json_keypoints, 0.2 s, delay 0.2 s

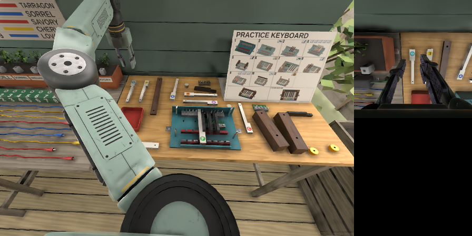R 852 265 131, 9 0 -100, 0 -100 0, 35. Base. Camera 231 3 496, 62 3 -78, 4 -100 0
{"arm": {"points": [841.2, 264.5, 250.2, 852.2, 292.4, 130.8, 852.3, 237.7, 130.6]}, "base": [0.0, 0.0, 0.000]}

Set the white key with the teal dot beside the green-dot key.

{"arm": {"points": [841.2, 265.8, 233.5, 852.1, 293.7, 114.1, 852.3, 239.0, 113.9]}, "base": [0.0, 0.2, 0.000]}
